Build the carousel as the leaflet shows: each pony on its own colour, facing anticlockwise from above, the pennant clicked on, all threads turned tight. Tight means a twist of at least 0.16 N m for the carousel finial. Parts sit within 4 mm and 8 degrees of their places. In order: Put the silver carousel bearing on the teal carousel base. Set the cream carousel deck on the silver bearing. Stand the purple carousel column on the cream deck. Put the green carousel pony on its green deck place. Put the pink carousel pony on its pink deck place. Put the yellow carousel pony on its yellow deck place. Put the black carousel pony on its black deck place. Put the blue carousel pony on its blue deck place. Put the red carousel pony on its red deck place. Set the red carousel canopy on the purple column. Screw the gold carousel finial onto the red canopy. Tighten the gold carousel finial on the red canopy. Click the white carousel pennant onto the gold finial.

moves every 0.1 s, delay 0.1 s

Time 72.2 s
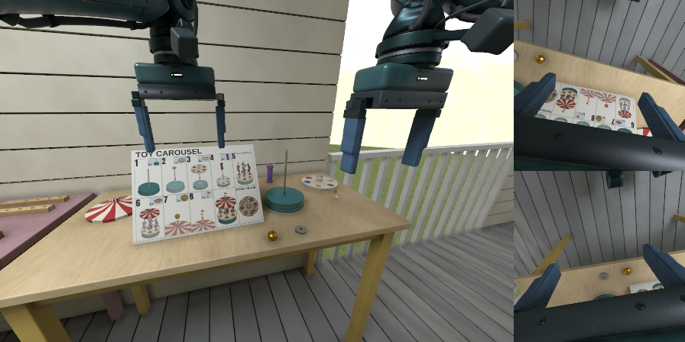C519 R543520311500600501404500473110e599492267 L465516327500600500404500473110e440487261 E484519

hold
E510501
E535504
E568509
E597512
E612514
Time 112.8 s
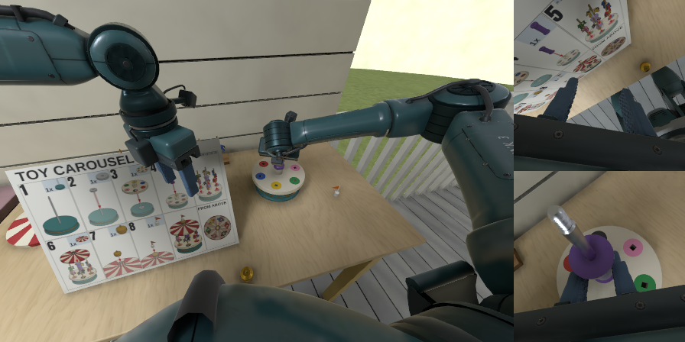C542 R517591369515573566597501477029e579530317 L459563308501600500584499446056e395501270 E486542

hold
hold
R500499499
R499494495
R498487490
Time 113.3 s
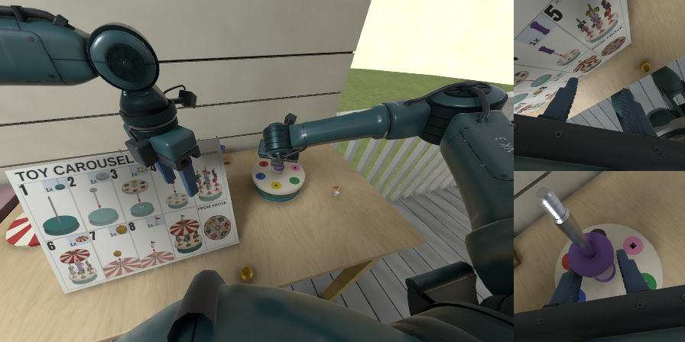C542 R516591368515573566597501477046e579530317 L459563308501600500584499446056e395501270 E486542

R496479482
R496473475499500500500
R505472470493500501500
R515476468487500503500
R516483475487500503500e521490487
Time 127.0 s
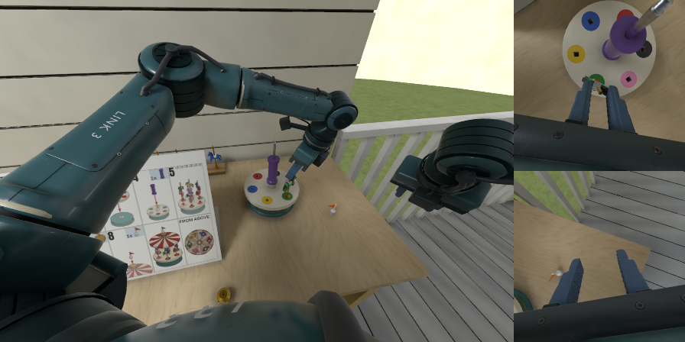C540 R585575314539585537567501426046e620522244 L522584346471594518555501584021e466516322 E520540

L501496499
L504489498
L501479497500501499500e498486496
L492470497500504499500
L476469500500509499509
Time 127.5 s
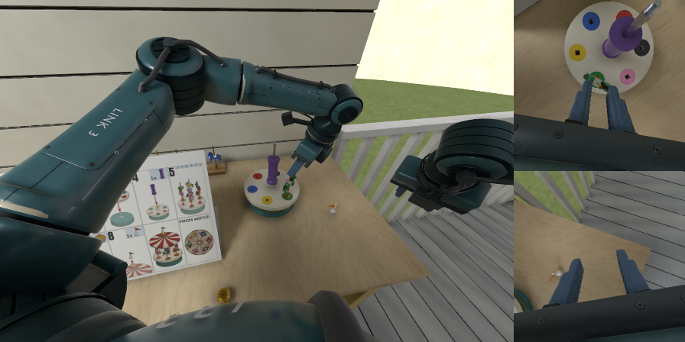C540 R585575314539585537567501426046e620522244 L522579345472594518555501583021e465513321 E520540

L459477504500513499500
L447485508499514499500e441489501
L444490510498514500500e439494497
L444493512499514500500e439500494
L445496513499513499500e440506491
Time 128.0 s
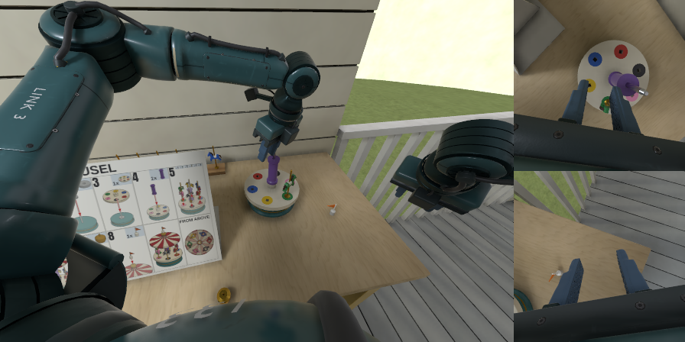C540 R585575314539585537567501426046e620522244 L500568348478595523573500568030e439505321 E520540

L444498514498512499500e443509487
L444499515498510500500e448512485
L445500517499509500500e452514483
L445502518499507499500e456516481
L445505519498505499500e462518481
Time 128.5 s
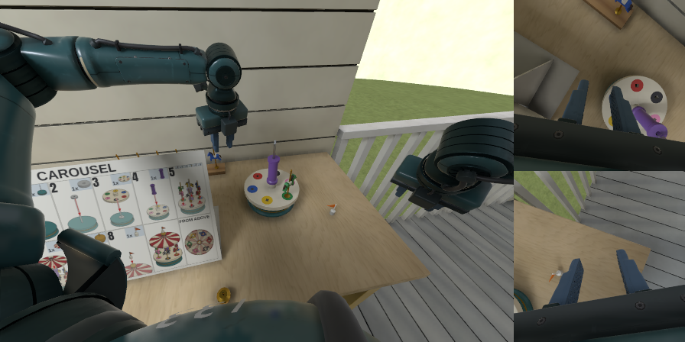C540 R585575314539585537567501426046e620522244 L470567356486596524586500551030e408511314 E520540

L446506521498502500500e469517483
L446508522498498500500e475516485
L446510521497494499500e480515487
L446510520497489498500e485512489
L446510518498484498500
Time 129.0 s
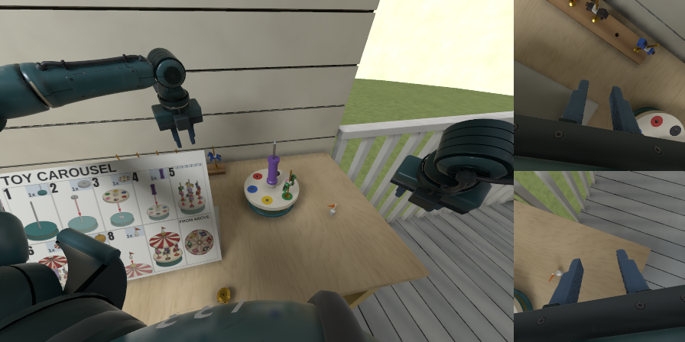C540 R585575314539585537567501426046e620522244 L440571367488597520586500550030e391520305 E520540

L445510517498483499500
L444511516498484499500
L446512516499488499500
L446513517500491499500e498504500
L448513518500493500500
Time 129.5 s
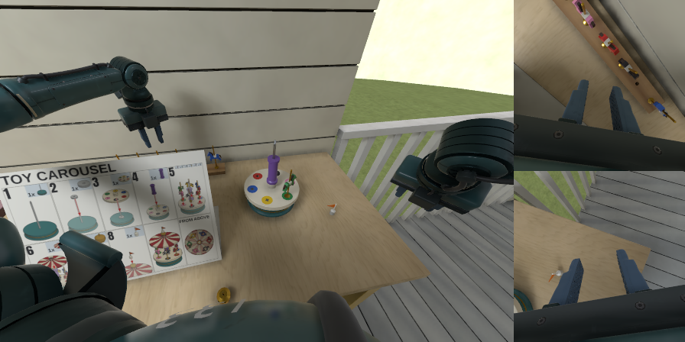C540 R585575314539585537567501426046e620522244 L409577377487598513569500572030e386526301 E520540

L451513519500495500500
L460512516500497500500
L473508512500498500500
L486503507
hold
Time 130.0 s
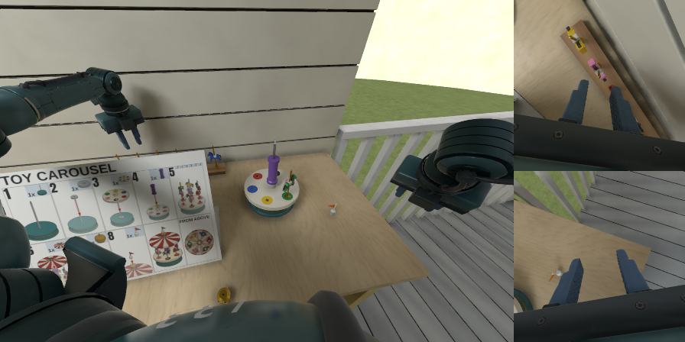C540 R585575314539585537567501426046e620522244 L386583386487599511562500578030e389528305 E520540

L499500501
L500500500500499500500
hold
hold
hold
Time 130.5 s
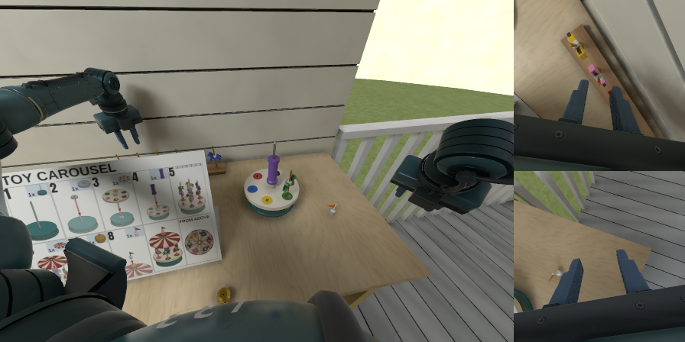C540 R585575314539585537567501426046e620522244 L384583386487599511561500579030e390528306 E520540

hold
L501500500
hold
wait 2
L500508500500500500495
L501516500500500500488
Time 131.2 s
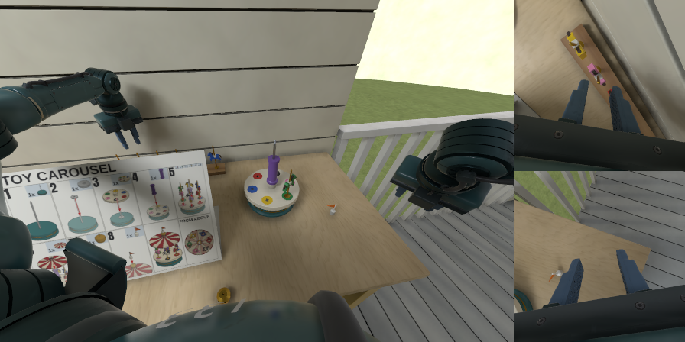C540 R585575314539585537567501426046e620522244 L384583387487599511561499579030e390528306 E520540

L501524500
L500528500
L500524499
L500515500500500500482e501501500
L500506500
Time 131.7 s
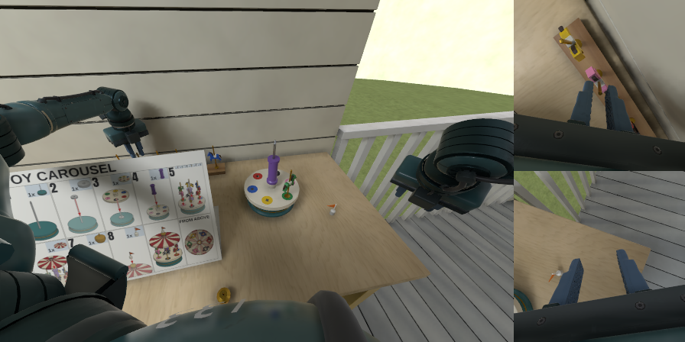C540 R585575314539585537567501426046e620522244 L385596386487599510561500579013e390532306 E520540

hold
hold
L500499500
L500493500
L502485499500501500500
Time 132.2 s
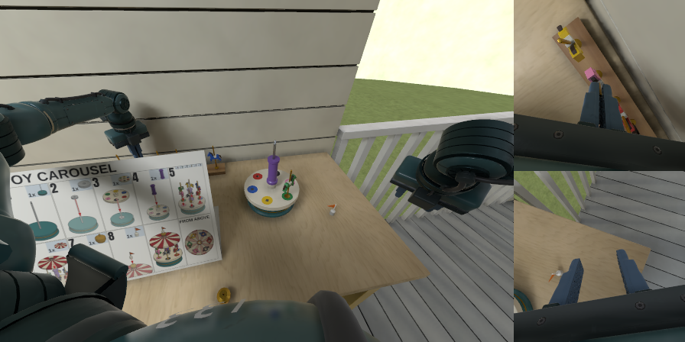C540 R585575314539585537567501426046e620522244 L385596386487599510561500579004e390532306 E520540

L508475496500504500500
L516469491500507500500
L527465484500510500500
L535464478500513500500
L538464474500513500500
